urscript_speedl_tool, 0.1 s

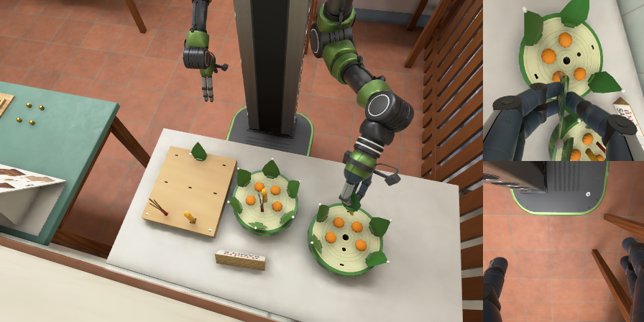R -209 971 821, 0 100 1, -16 1 -99, 126, tips 0 -75 146, 12 74 147, -12 74 147. L 213 744 234, -4 91 -40, -70 -31 -64, 0, tips 0 9 145, 12 -8 146, -12 -8 146. Base. Camera 1713, -8 90 43, 100 9 0

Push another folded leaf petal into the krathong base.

speedl(in_tool([0.000, 0.000, 0.000, 0.00, 0.00, 0.00]), a=5) # right
rq_move(0) # right
set_thumb([0.000, 0.000, 0.000]) # right
set_index([0.000, 0.000, 0.000]) # right
set_middle([0.000, 0.000, 0.000]) # right
speedl(in_tool([0.031, -0.076, 0.032, -0.02, -0.75, -1.15]), a=5) # left
rq_move(254) # left
set_thumb([0.000, 0.000, 0.000]) # left
set_index([0.000, 0.000, 0.000]) # left
set_middle([0.000, 0.000, 0.000]) # left
set_base([0.000, 0.000, 0.00])
